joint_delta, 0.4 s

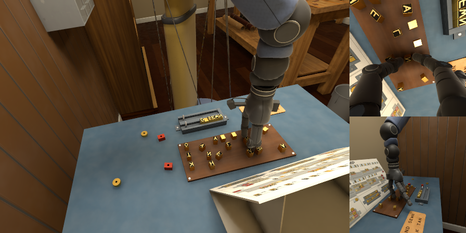R joints -7 96 -41 107 -42 -7 0, 381 -729 38, 0 0 -100, -21 98 0, 72, tips 0 -22 177, 15 21 178, -15 125 156. Torso joints 884. Base. Camera 353 -1179 528, -34 65 -68, 92 38 -10

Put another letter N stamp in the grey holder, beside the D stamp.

R500500500500500500500477t500509500i500494500m500501499 B500500500
